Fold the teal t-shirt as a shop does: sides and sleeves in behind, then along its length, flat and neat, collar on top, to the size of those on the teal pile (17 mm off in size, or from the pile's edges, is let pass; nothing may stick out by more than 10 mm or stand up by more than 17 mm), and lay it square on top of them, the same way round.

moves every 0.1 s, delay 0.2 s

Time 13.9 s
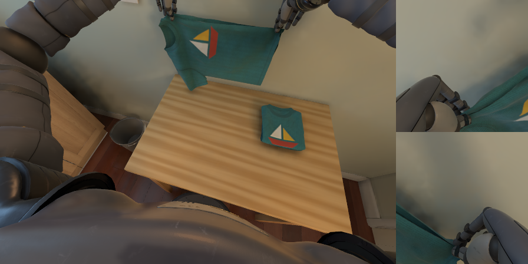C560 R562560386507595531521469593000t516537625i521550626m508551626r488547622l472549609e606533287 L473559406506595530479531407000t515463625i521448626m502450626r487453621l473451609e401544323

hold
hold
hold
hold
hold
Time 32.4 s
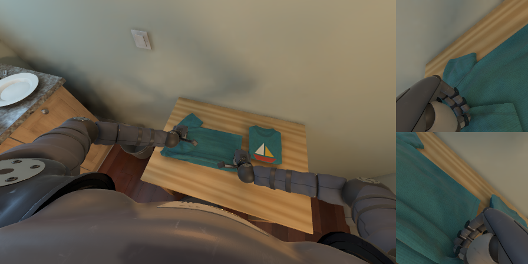C560 R546689314501600504522496597000t516542622i521551624m504553624r487549622l473551610e604600261 L476689349501600504478504402000t515459623i521447624m504446624r488449622l472448609e405596306

Ri500477489r500499500l500499500 Li497521490r500501500l500501500
Rm501489494 Lm500510496r500502500
Rt505529482 Lt505472482i498523489m500510495l501502500
R500499499i498476488m501488494 L500499500t505471482
R500496498 L500496499r500501500
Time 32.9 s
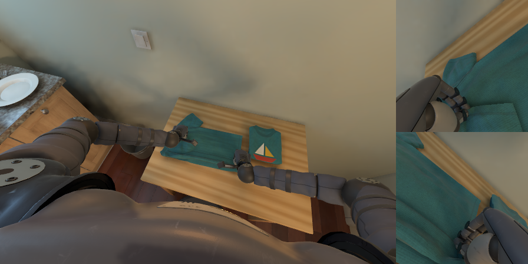C560 R546689314501600504522496597000t515547621i521552626m504552625r487547622l473549610e604600261 L476689349501600504478504402000t516453621i522446625m505448624r488450622l472448609e405596306

R499494497t505530482 L499492497
R499492497e504495502 L499489496
R499490496 L499488496
R499489496 L500487496
R499491496 L499488496
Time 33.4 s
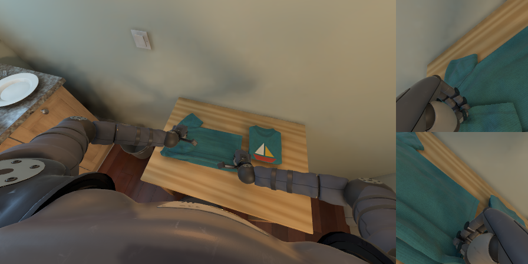C560 R545687313501600504522496597000t515547621i522551625m504552625r487547622l473549610e605599261 L475686348501600504478504402000t516453621i522445625m505451623r488452622l473450609e404594306

R500492497 L499490496
R500494497 L500493497
hold
hold
hold
